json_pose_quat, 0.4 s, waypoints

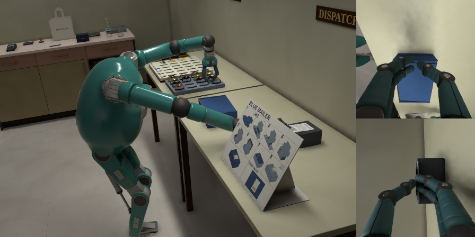R 838 -362 81, 98 -21 -5, -6 -4 -100, 0, tips 0 -7 145, 12 7 146, -12 6 146. L 533 167 172, -1 0 -100, 100 7 -1, 4, tips 0 11 146, 12 -10 147, -12 -10 147. Base. Camera 363 -1896 879, -2 91 -41, 100 -2 -9
{"right": {"position": [0.838, -0.362, 0.081], "rotation": [0.420, -0.471, 0.551, -0.545], "gripper": 0.000, "thumb": [0.000, -0.007, 0.145], "index": [0.012, 0.007, 0.146], "middle": [-0.012, 0.006, 0.146]}, "left": {"position": [0.533, 0.167, 0.172], "rotation": [0.001, -0.682, -0.732, 0.003], "gripper": 0.004, "thumb": [0.000, 0.011, 0.146], "index": [0.012, -0.010, 0.147], "middle": [-0.012, -0.010, 0.147]}, "base": [0.000, 0.000, 0.000]}

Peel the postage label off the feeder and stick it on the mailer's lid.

{"right": {"position": [0.827, -0.365, 0.113], "rotation": [0.413, -0.478, 0.556, -0.540], "thumb": [0.000, 0.004, 0.139], "index": [0.012, -0.002, 0.142], "middle": [-0.012, -0.002, 0.143]}, "left": {"position": [0.532, 0.167, 0.173], "gripper": 0.003, "index": [0.012, -0.009, 0.147]}}
